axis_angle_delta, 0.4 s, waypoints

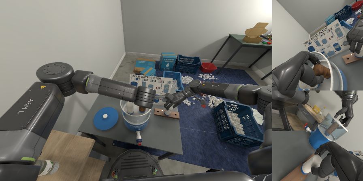R 423 -281 111, -4 21 -98, -19 96 21, 40, tips 15 17 125, 24 71 126, 6 72 126, -10 40 66, -22 39 59. L 398 -74 237, 0 0 -100, -100 4 0, 38, tips 15 -19 125, 24 -73 125, 6 -73 126, -10 -40 66, -21 -39 60. Base. Head -4 46. Camera 100 -8 697, 65 -5 -76, -7 -100 0

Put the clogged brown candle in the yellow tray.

right position: 0.0 0.0 0.0; gripper: 2.1; thumb: 0.1 2.0 -0.3; index: -0.1 -0.9 -0.2; middle: 0.0 -0.9 -0.3; ring: 0.0 0.0 -0.3; little: 0.1 0.0 -0.2
left position: 0.0 0.0 0.0; gripper: 2.2; thumb: 0.1 -1.3 -0.2; index: -0.1 0.5 0.0; middle: 0.0 0.7 -0.2; ring: 0.0 0.0 -0.3; little: 0.0 0.0 -0.3
